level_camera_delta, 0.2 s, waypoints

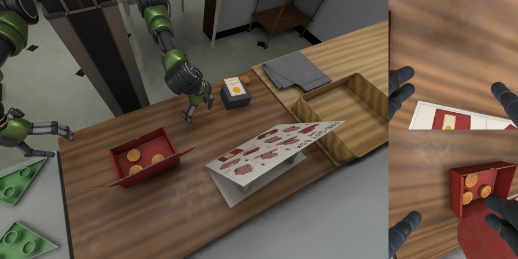R -412 523 215, 50 86 5, 74 -46 49, 77, tips 0 -48 145, 12 47 146, -12 46 147. L 42 600 393, 5 99 -9, 78 2 63, 93, tips 0 55 146, 12 -54 146, -12 -55 147. Base. Camera 736, 3 88 47, 100 -3 0

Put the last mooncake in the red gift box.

R500500500500500500501t500500500i500500500m500501500 L555493559502474500501t500500500i500500500m500499500 B500500500
